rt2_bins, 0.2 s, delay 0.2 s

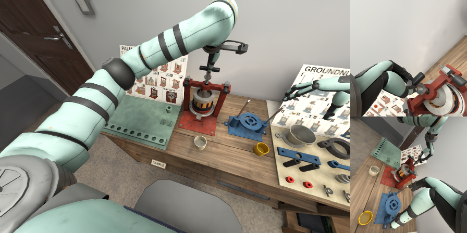R 466 -255 293, -1 0 -100, 50 87 0, 81, tips 13 -10 103, 18 89 104, 3 90 105. L 594 33 295, 2 2 -100, -100 -4 -2, 10, tips 13 -27 104, 18 -49 105, 4 -50 106. Base. Head 18 46. Camera 151 23 568, 54 22 -82, 30 -95 -5

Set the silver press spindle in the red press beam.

0 128 128 128 128 128 128 0 128 128 128 128 128 128 128 128 128 128 128 126 128 128 108 255 128 128 128 128 128 128 128 128 128 128 128 128 128 128
